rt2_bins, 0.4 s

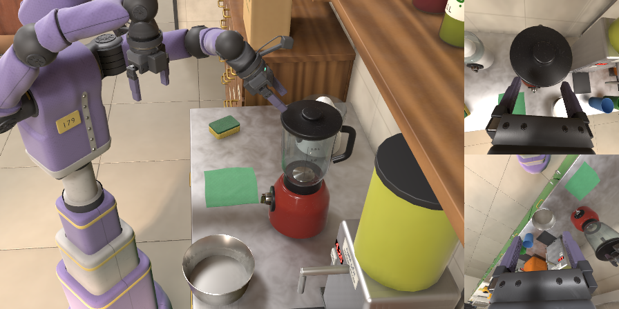R 323 59 1360, 0 0 -100, 0 100 0, 68. L 485 310 1273, 59 37 -72, 59 -80 8, 66. Camera 1006 -475 1921, -49 57 -66, 76 65 0

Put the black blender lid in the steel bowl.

0 128 128 128 128 128 128 0 155 147 132 137 137 125 7
